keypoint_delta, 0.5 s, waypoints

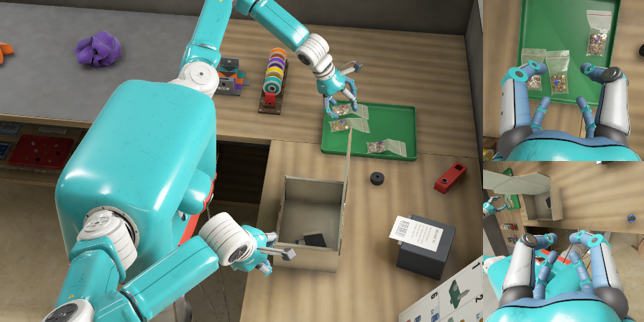R 21 1141 923, 28 81 51, -80 49 -34, 30, tips 0 -22 123, 22 0 123, 0 21 123, -22 0 123. L 277 1355 1635, 47 88 0, 61 -33 -73, 70, tips 0 41 123, 41 0 123, 0 -42 123, -41 0 123. Base. Camera 1454, -1 69 72, 100 1 0

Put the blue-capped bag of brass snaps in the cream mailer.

R500500499498502499505498503t500500500i501500500m500500500r499500500 L508507500504504516482504508t500500500i500500500m500500500r500500500 B500500500
